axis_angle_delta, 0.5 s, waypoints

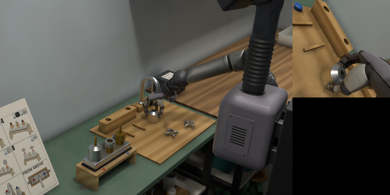R 510 -335 44, 1 0 -100, 99 13 1, 39, tips 13 11 105, 20 63 106, 5 63 105, -8 34 55. Base. Camera -210 1127 928, 41 -79 -45, -87 -49 7

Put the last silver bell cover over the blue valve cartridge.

position: -0.3 2.6 3.8; rotation: 0.01 0.02 -1.00 5.3; gripper: 2.4; thumb: 0.0 0.9 -0.1; index: 0.0 -0.4 0.0; middle: 0.0 -0.4 -0.1; ring: 0.0 0.0 -0.4
base: 0.0 0.0 0.0
